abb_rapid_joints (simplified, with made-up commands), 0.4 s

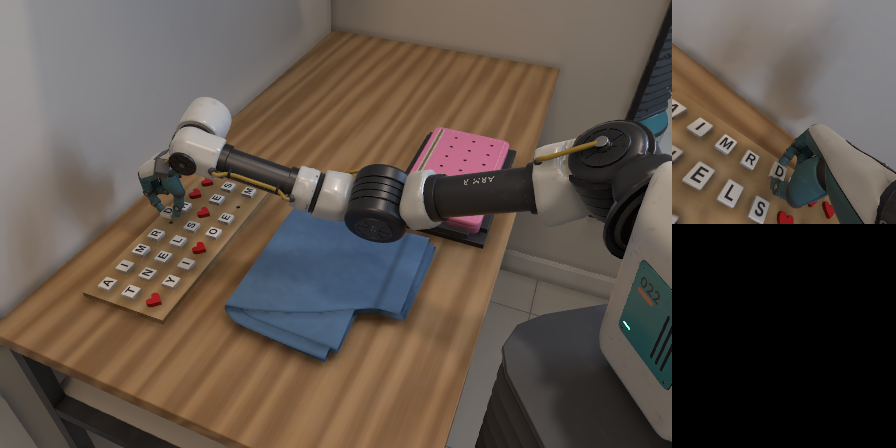R joints 58 33 51 12 -70 13, 628 -580 48, 1 0 -100, 84 -55 1, 10, tips 15 28 124, 15 63 125, 7 44 64, -10 41 57, -22 41 51. Torso joints 259. Base. Camera 476 283 710, -15 -74 -65, -98 19 0
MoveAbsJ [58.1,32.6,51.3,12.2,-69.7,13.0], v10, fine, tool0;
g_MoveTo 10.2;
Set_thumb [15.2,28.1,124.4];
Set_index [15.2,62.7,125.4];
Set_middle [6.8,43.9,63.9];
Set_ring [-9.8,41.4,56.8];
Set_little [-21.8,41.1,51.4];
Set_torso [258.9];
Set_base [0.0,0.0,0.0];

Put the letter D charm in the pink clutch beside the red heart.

MoveAbsJ [48.4,41.8,71.6,27.3,-80.3,9.7], v300, fine, tool0;
g_MoveTo 0.0;
Set_thumb [15.9,36.2,122.7];
Set_index [16.2,55.6,123.6];
Set_middle [6.8,44.9,63.1];
Set_ring [-9.8,42.4,55.8];
Set_little [-21.6,41.6,50.8];
